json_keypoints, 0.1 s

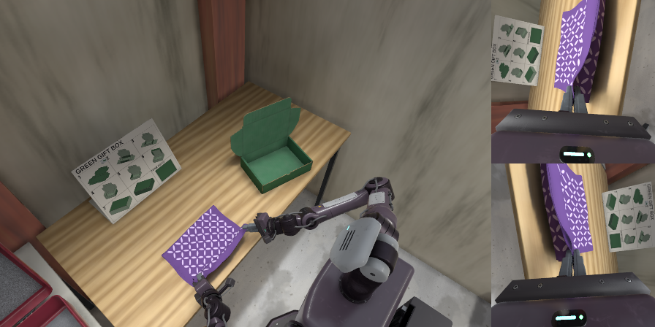R 495 -138 860, 76 33 -55, 60 -6 79, 3. L 495 133 860, 76 -34 -56, -61 -6 -79, 3. Base. Camera 98 376 2073, 40 -50 -77, -77 -63 1
{"right": {"points": [403.3, -178.5, 926.6, 487.8, -137.6, 851.1, 501.6, -139.1, 869.2]}, "left": {"points": [404.0, 173.5, 926.1, 488.5, 132.6, 850.5, 502.2, 133.9, 868.5]}, "base": [0.0, 0.0, 0.000]}

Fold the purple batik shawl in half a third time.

{"right": {"points": [425.4, -179.9, 949.0, 500.2, -138.1, 864.4, 514.6, -139.3, 878.9]}, "left": {"points": [427.1, 174.3, 948.9, 501.9, 133.0, 864.0, 515.9, 134.0, 878.2]}, "base": [-0.2, -0.2, 0.000]}
